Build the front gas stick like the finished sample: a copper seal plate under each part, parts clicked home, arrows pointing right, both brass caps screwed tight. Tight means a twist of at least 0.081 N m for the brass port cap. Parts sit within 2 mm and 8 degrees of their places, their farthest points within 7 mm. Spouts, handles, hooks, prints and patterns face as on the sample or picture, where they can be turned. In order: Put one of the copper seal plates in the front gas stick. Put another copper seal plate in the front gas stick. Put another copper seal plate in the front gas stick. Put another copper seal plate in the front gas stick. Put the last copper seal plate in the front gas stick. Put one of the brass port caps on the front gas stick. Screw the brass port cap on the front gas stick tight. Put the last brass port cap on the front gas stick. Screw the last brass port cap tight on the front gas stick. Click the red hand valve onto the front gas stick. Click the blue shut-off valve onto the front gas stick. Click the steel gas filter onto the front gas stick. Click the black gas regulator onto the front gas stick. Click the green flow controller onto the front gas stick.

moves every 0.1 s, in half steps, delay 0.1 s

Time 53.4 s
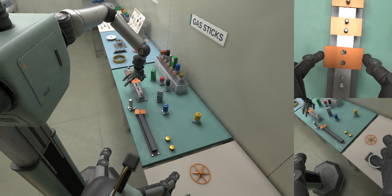C542 R497584287527558577590513458126t500425645i523574647m500574647r477574647e409570213 L482680499484590540595504531064t500542645i523413640m500461646r477414641e447564497

L499508499e500508500
L499502499
hold
hold
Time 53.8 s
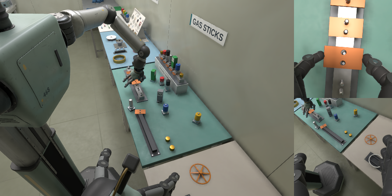C542 R497584287527558577590513458126t500425645i523574647m500574647r477574647e409571213 L481683499484590540595503531064t500542645i523413640m500461646r477414641e447566497

hold
hold
L497498497
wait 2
L499498499
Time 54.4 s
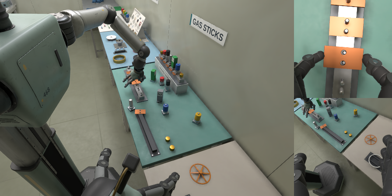C542 R497584287527558577590513458126t500425645i523574647m500574647r477574647e409570213 L482682499484590540595503531064t500542645i523413640m500461646r477414641e447566497

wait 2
L500502500496500499500
L501504501492500497500
L501502501
L500500500
